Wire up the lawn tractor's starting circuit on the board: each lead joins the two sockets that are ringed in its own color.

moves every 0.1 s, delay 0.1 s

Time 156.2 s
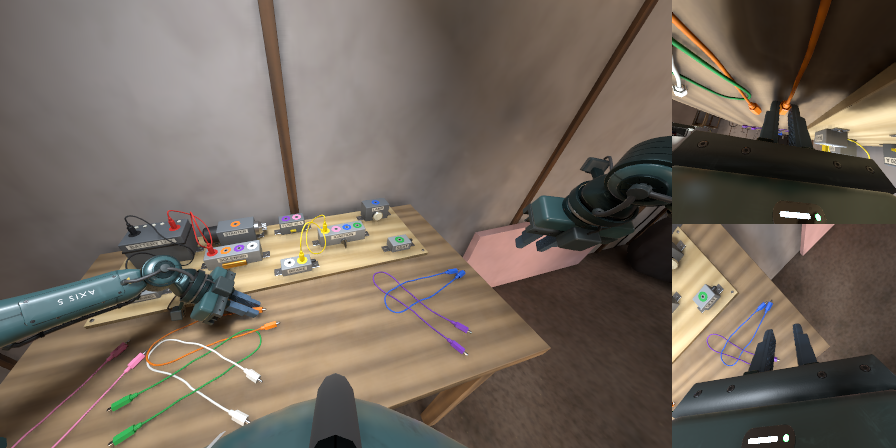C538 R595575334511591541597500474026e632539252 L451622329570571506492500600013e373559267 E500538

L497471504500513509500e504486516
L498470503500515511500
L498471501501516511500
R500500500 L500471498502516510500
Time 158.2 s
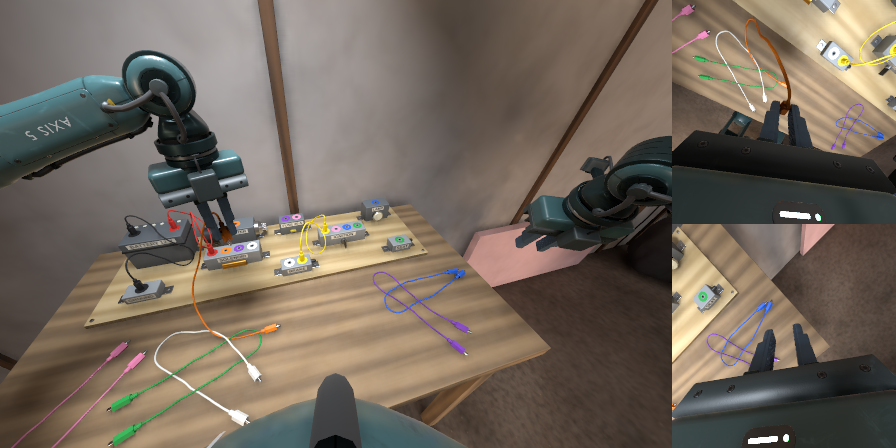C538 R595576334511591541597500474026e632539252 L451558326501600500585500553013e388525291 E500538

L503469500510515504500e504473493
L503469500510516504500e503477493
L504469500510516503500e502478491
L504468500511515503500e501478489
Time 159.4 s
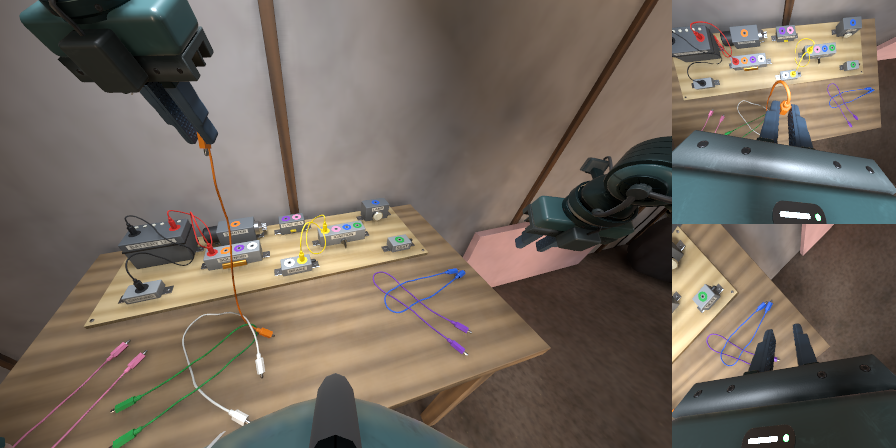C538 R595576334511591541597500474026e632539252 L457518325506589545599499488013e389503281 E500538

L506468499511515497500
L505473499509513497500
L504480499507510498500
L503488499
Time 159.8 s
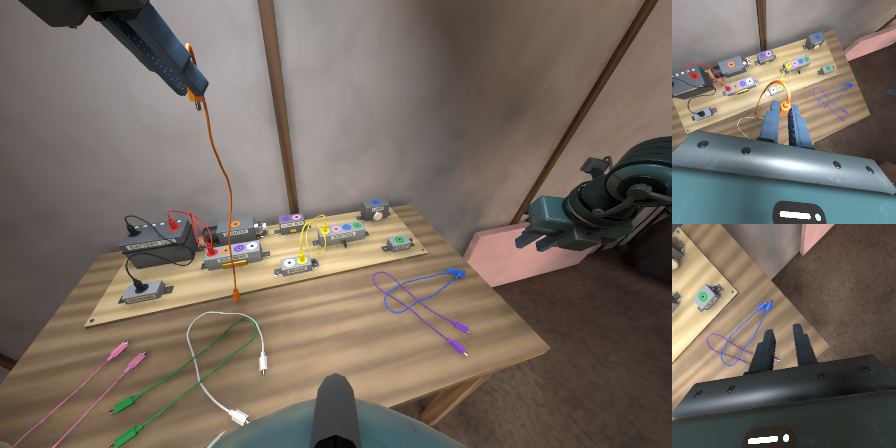C538 R595575334511591541597500474026e632539252 L459506324519581555595500468013e388503279 E500538

L502495500501502499500
hold
hold
hold
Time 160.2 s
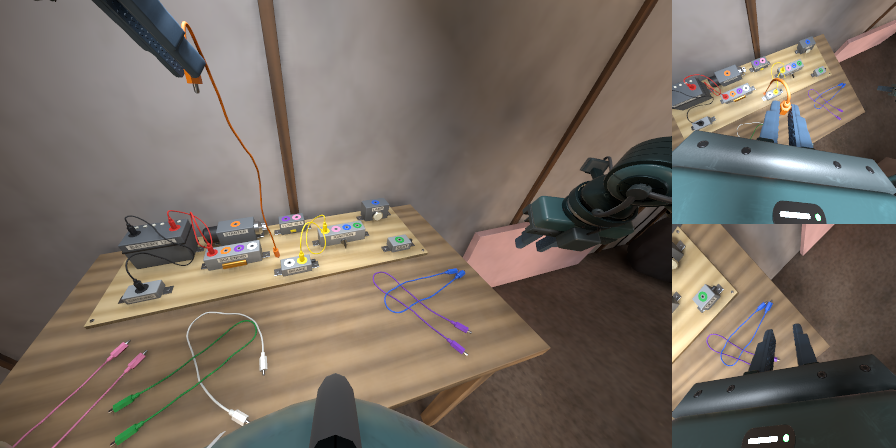C538 R595576334511591541597500474026e632539252 L460502324524579557592500462013e388503279 E500538

hold
hold
hold
hold
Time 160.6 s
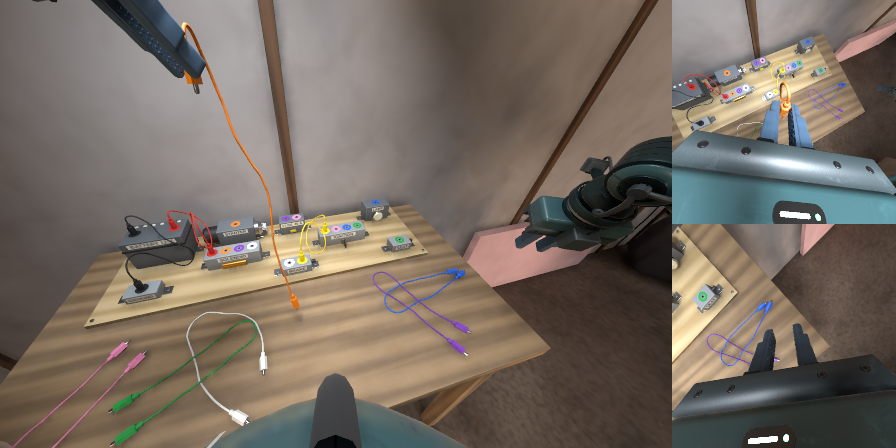C538 R595576334511591541597500474026e632539252 L460502324524579557592499462013e388503279 E500538

hold
hold
hold
B499501500
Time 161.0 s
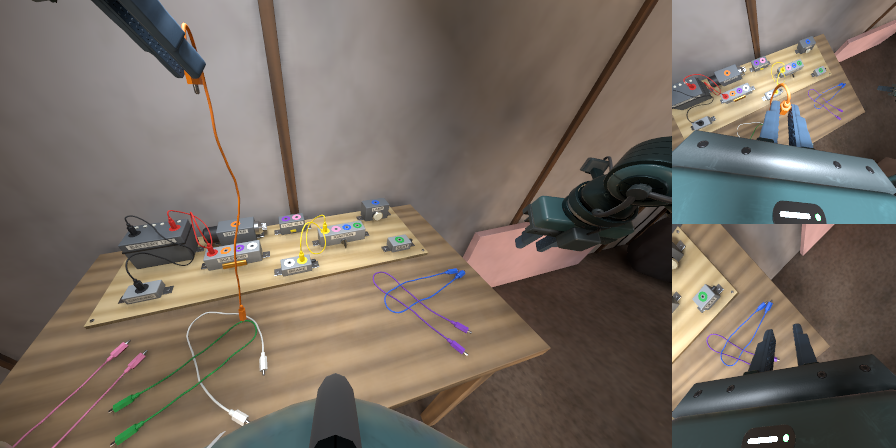C538 R595576334511591541597500474026e632539252 L460502324524579557592499462013e388503279 E500538

B496505500
B489513500
B482521500
B477527500
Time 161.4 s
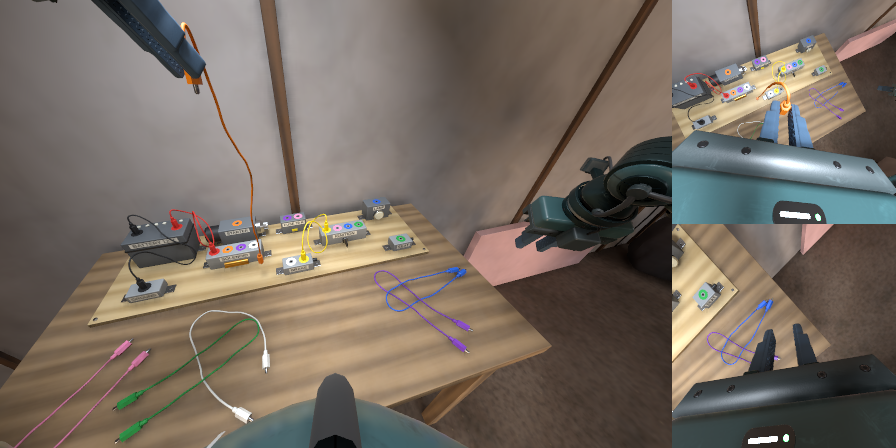C538 R595576334511591541597500474026e632539251 L460502324524579557592500462013e387502278 E500538

B475531499
B474531499
B477527500
B482521500
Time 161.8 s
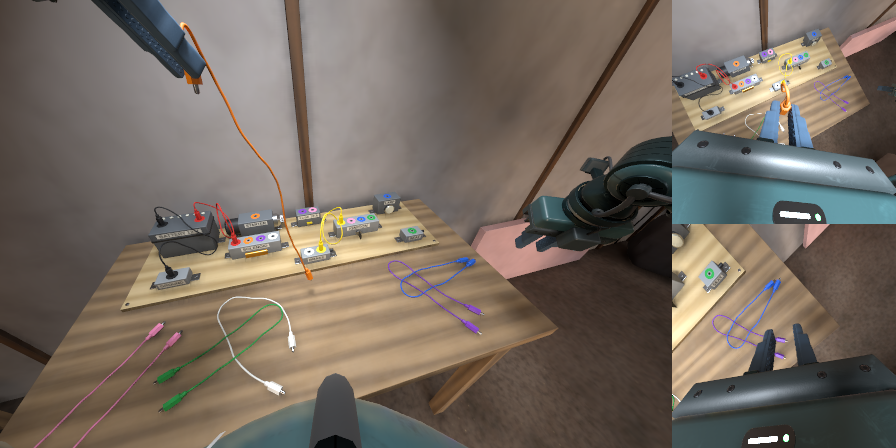C538 R595576334511591541597500474026e632539252 L460502324524579557592499462013e388503279 E500538

B489514500
L501501502
hold
hold
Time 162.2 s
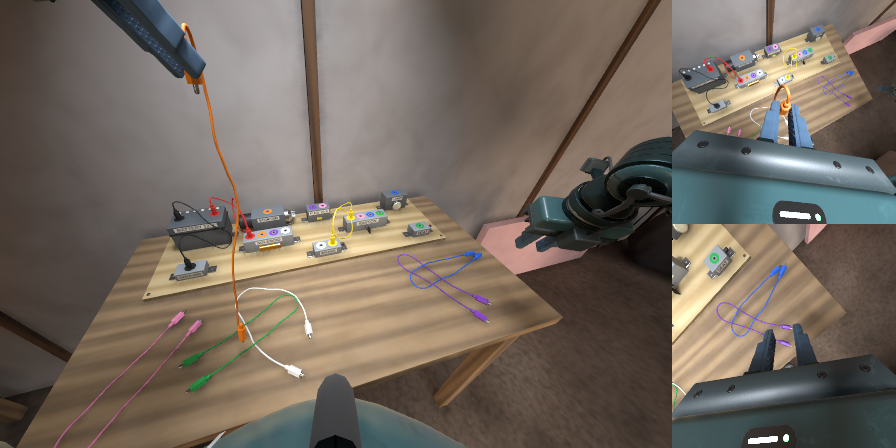C538 R595575334511591541597500474026e633539252 L460502324524579557592499462013e388503279 E500538

hold
hold
hold
hold
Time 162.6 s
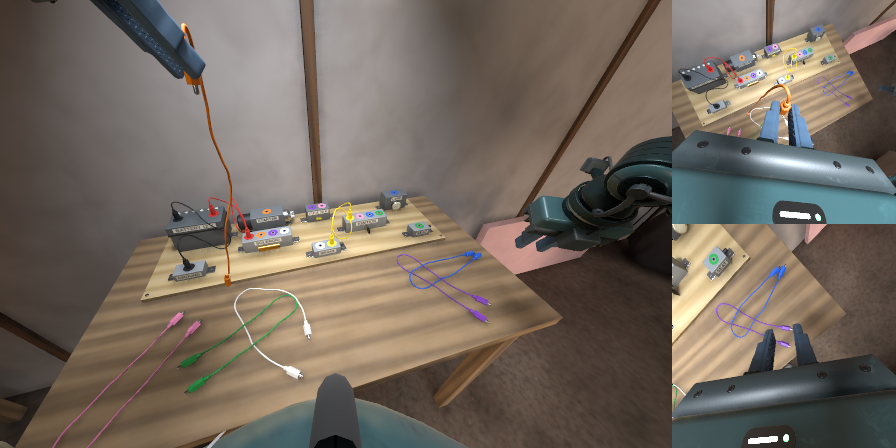C538 R595576334511591541597500474026e632539252 L460502324524579557592499462013e388503279 E500538

hold
hold
hold
hold
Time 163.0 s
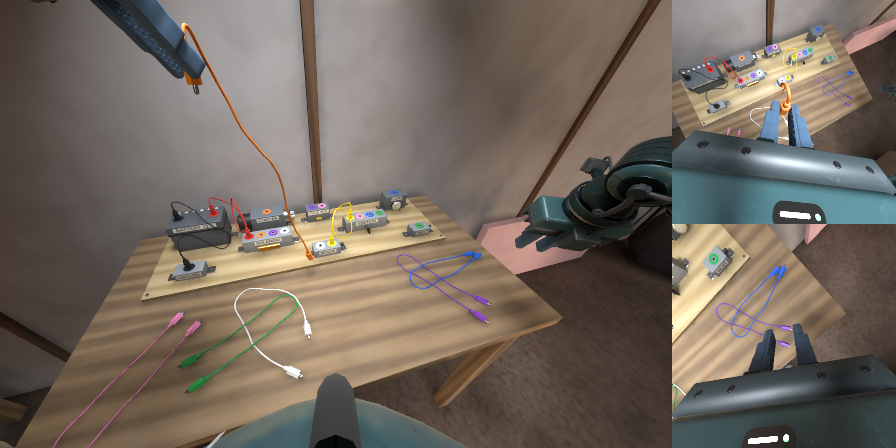C538 R595576334511591541597500474026e632539252 L460502324524579557592499462013e388503279 E500538

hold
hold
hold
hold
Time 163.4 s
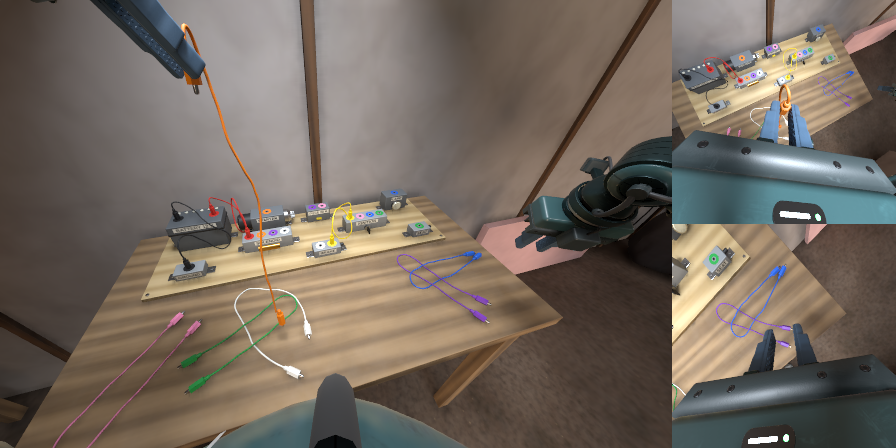C538 R595576334511591541597500474026e632539252 L460502324524579557592499462013e388503279 E500538

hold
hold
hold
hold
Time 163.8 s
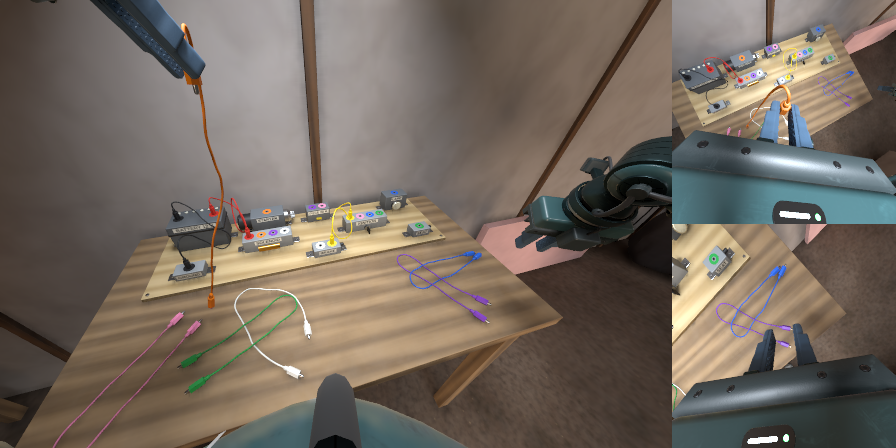C538 R595576334511591541597500474026e632539252 L460502324524579557592499462013e388503279 E500538

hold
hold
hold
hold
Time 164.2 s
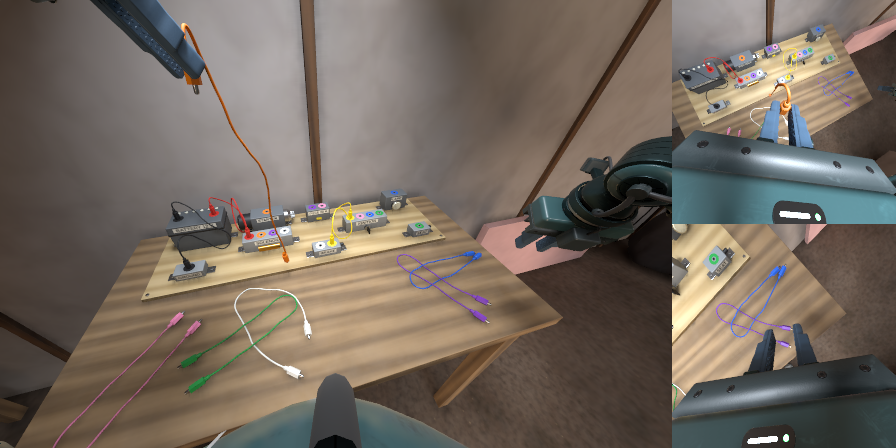C538 R595576334511591541597500474026e632539252 L460502324524579557592499462013e388503279 E500538

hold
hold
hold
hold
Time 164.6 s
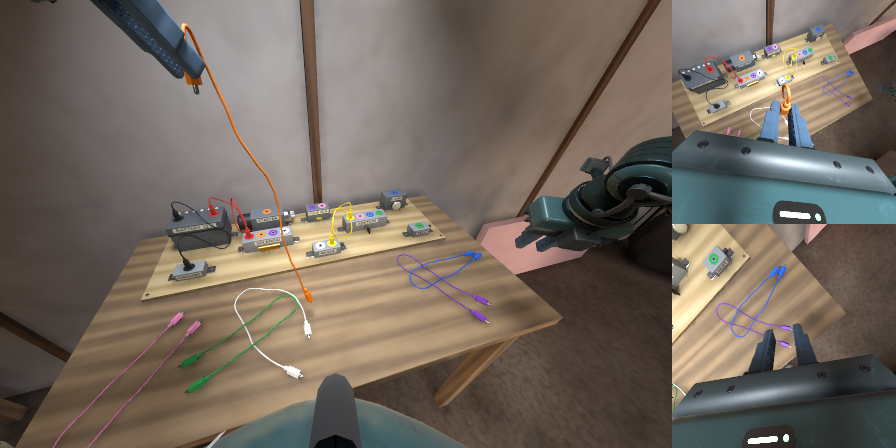C538 R595576334511591541597500474026e632539252 L460502324524579557592499462013e388503279 E500538

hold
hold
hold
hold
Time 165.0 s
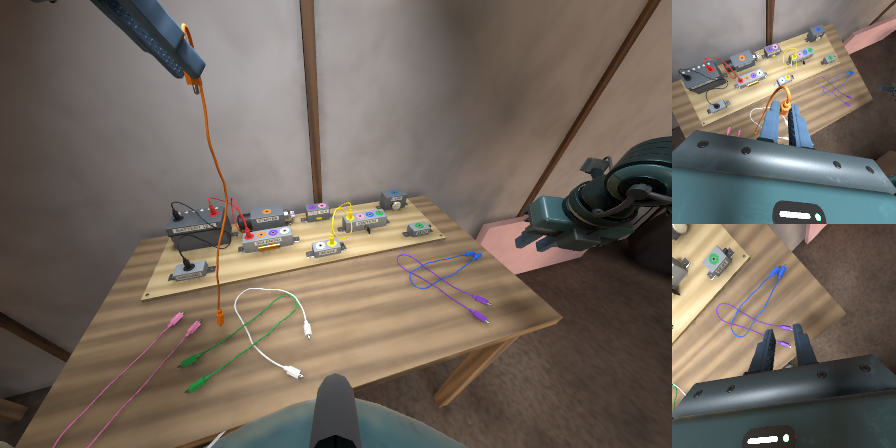C538 R595576334511591541597500474026e632539252 L460502324524579557592499462013e388503279 E500538

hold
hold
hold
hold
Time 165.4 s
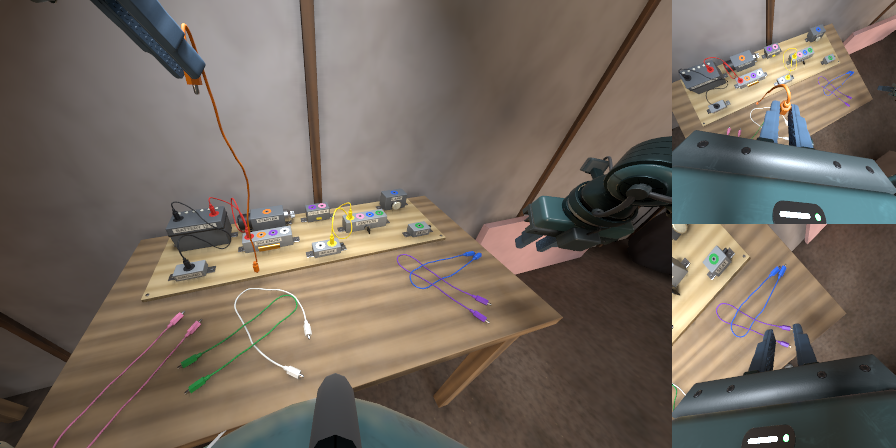C538 R595576334511591541597500474026e632539252 L460502324524579557592499462013e388503279 E500538

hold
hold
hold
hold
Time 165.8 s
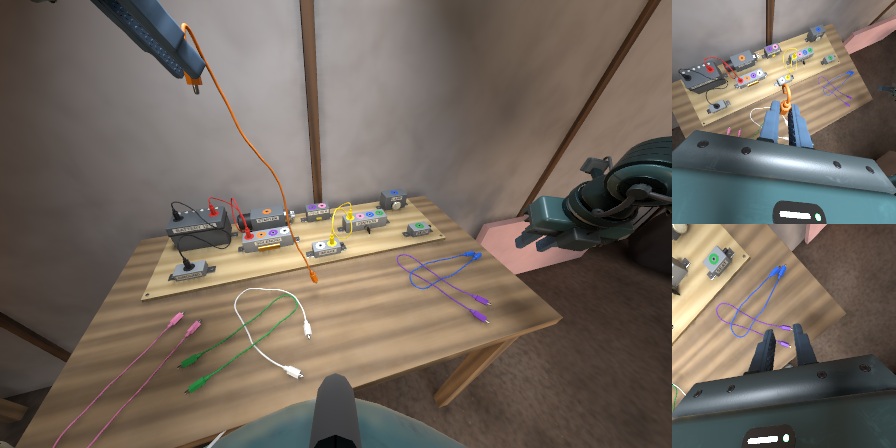C538 R595576334511591541597500474026e632539252 L460502324524579557592499462013e388503279 E500538

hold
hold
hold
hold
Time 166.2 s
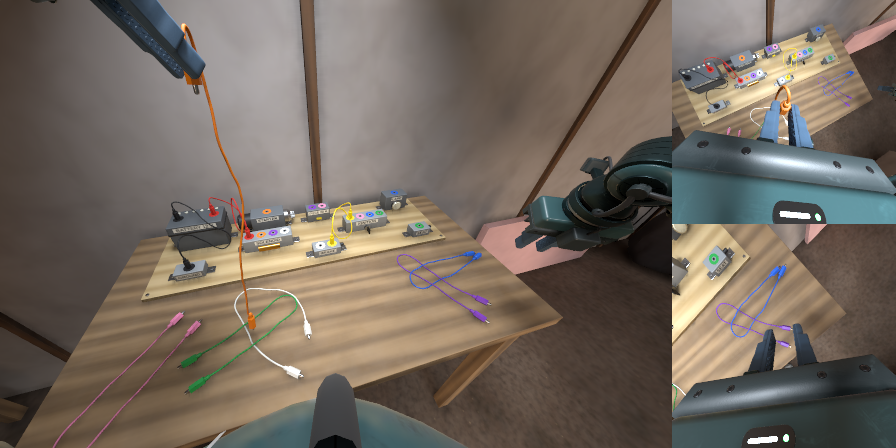C538 R595576334511591541597500474026e632539252 L460502324524579557592499462013e388503279 E500538

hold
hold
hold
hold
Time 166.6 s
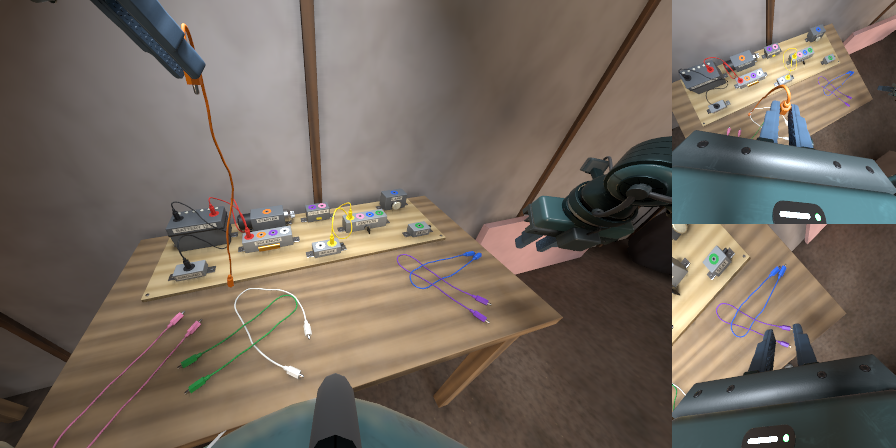C538 R595576334511591541597500474026e632539252 L460502324524579557592499462013e388503279 E500538

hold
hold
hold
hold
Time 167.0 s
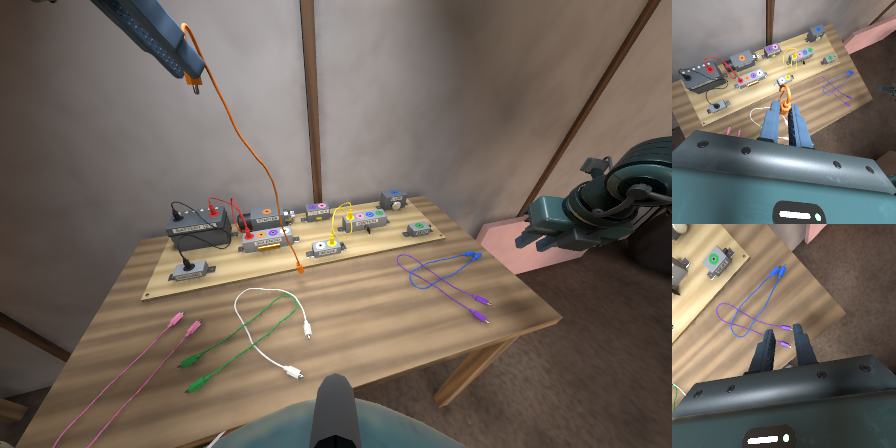C538 R595576334511591541597500474026e632539252 L460502324524579557592499462013e388503279 E500538

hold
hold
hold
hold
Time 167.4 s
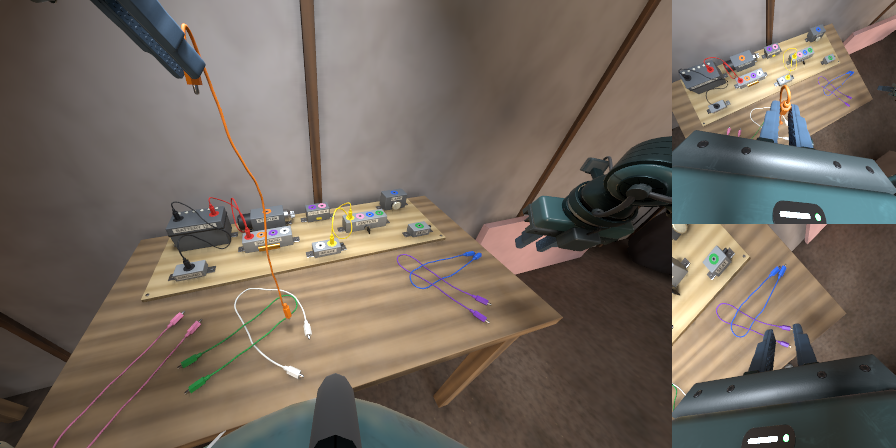C538 R595576334511591541597500474026e632539252 L460502324524579557592499462013e388503279 E500538

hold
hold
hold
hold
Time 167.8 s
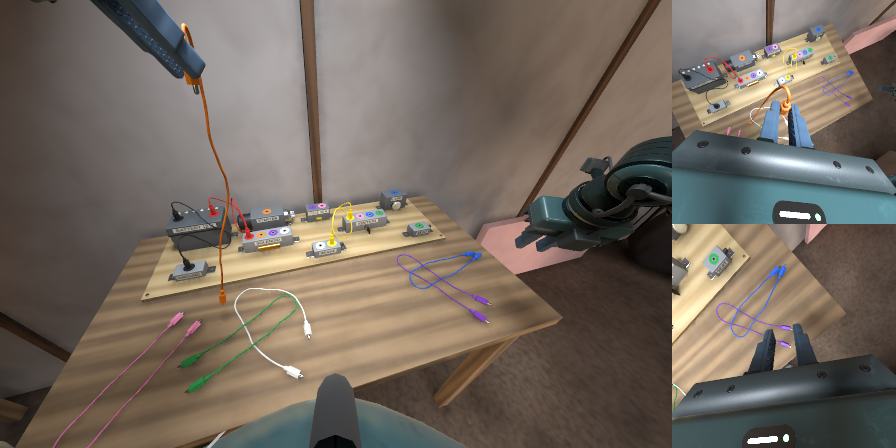C538 R595576334511591541597500474026e632539252 L460502324524579557592499462013e388503279 E500538

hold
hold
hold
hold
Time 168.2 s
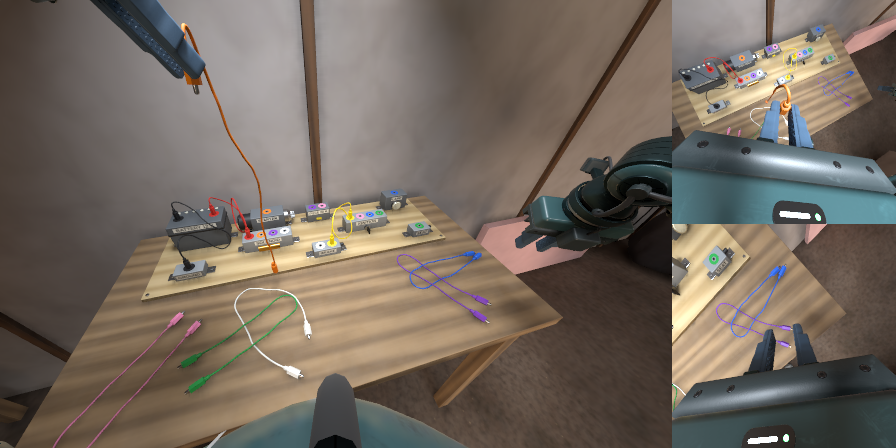C538 R595576334511591541597500474026e632539252 L460502324524579557592499462013e388503279 E500538

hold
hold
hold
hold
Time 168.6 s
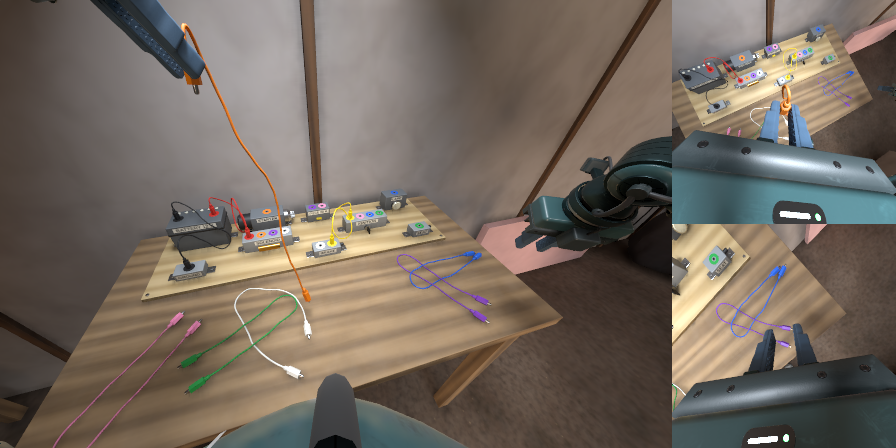C538 R595576334511591541597500474026e632539252 L460502324524579557592499462013e388503279 E500538

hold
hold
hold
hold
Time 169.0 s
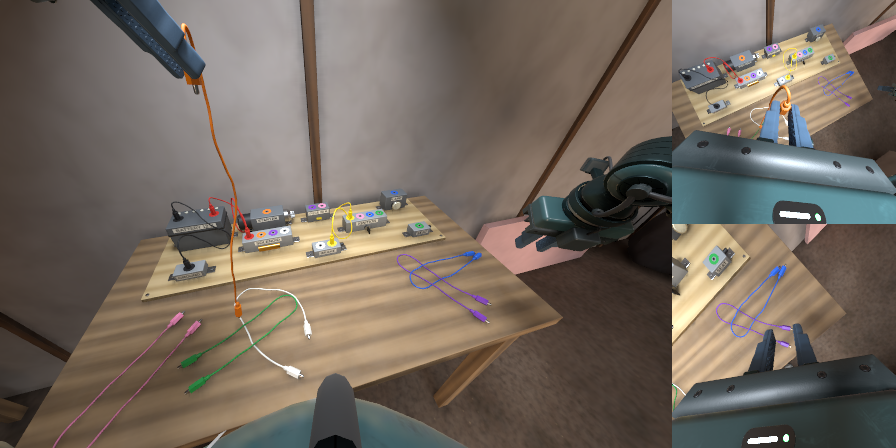C538 R595576334511591541597500474026e632539252 L460502324524579557592499462013e388503279 E500538

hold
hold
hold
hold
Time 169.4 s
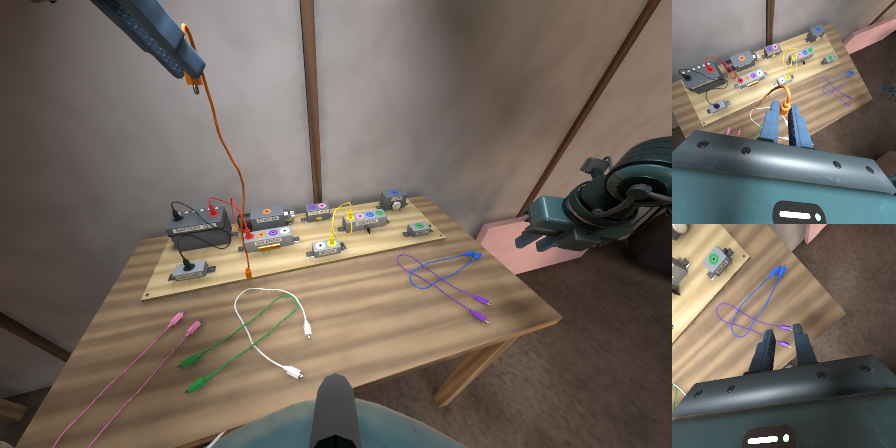C538 R595576334511591541597500474026e632539252 L460502324524579557592499462013e388503279 E500538

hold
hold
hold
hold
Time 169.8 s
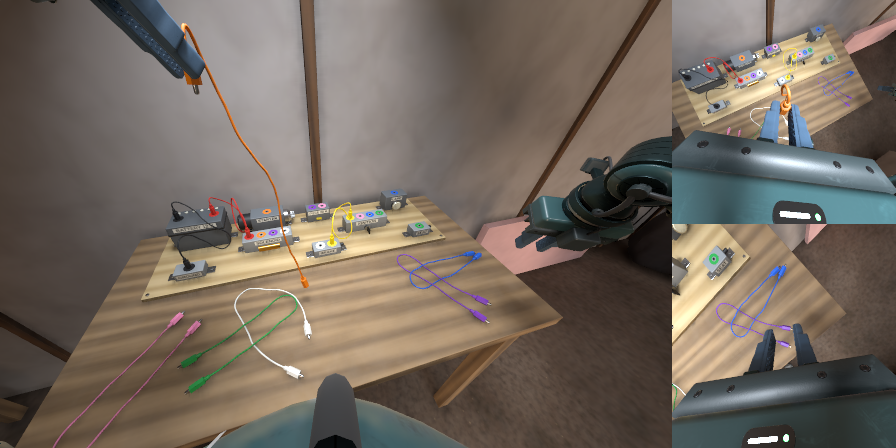C538 R595576334511591541597500474026e632539252 L460502324524579557592499462013e388503279 E500538

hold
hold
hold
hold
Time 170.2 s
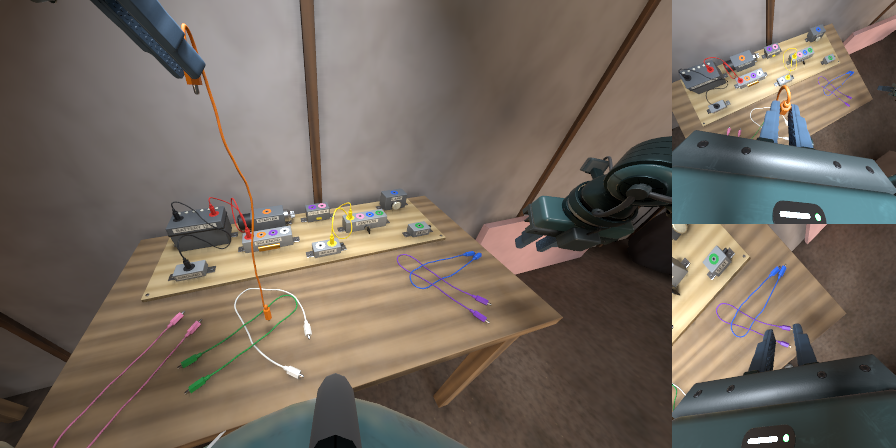C538 R595576334511591541597500474026e632539252 L460502324524579557592499462013e388503279 E500538

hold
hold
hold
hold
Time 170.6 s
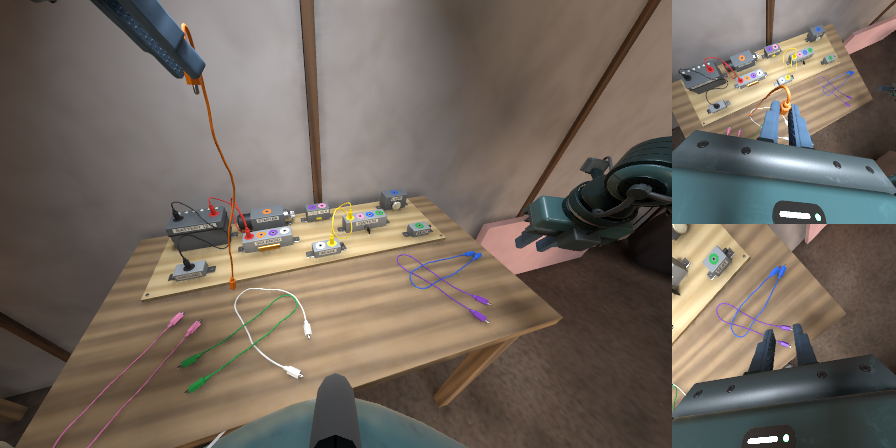C538 R595576334511591541597500474026e632539252 L460502324524579557592499462013e388503279 E500538

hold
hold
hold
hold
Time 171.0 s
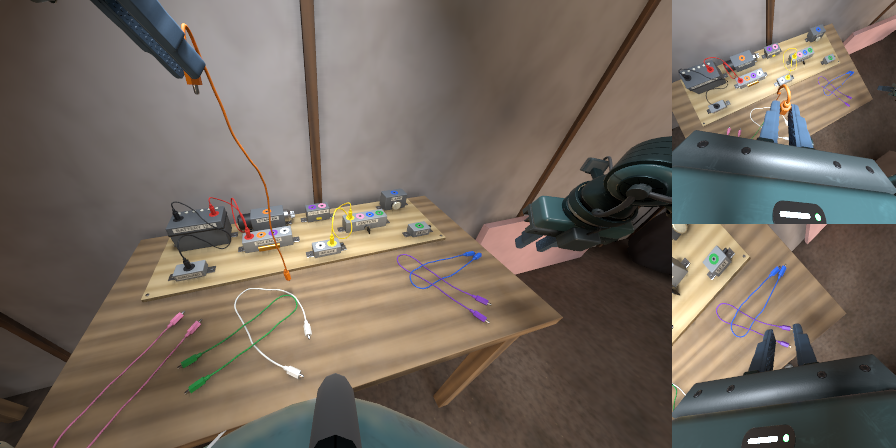C538 R595576334511591541597500474026e632539252 L460502324524579557592499462013e388503279 E500538

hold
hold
L513504501500499500500
L527509501500498500500
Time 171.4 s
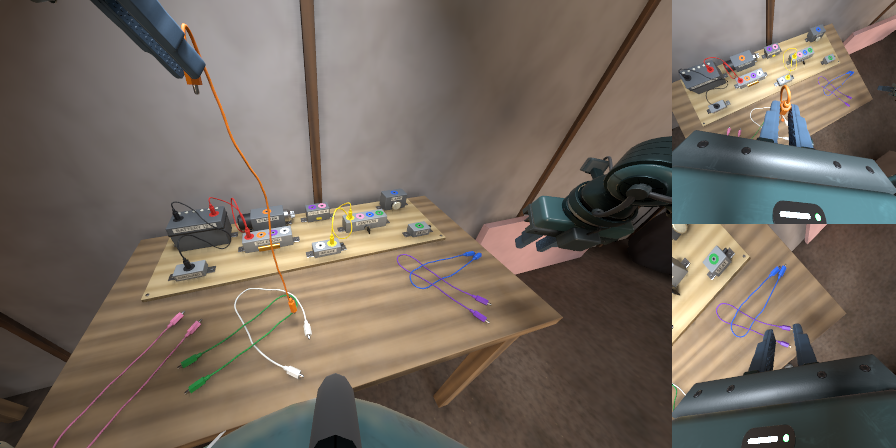C538 R595576334511591541597500474026e632539252 L460502324524579557592499462013e388503279 E500538

L540514502501498500500
L547516502501497499500
L550517503501497499500
L551518503501497500500e537485517
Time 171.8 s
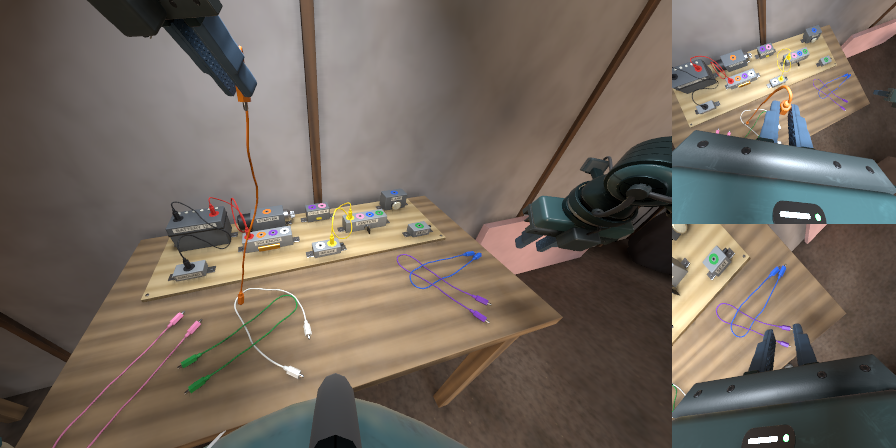C538 R595576334511591541597500474026e632539252 L475507325522578558594500465013e397499285 E500538

L548523504501497500500
L544528504501497499500
L534537506501497499500
L523545508501497500500
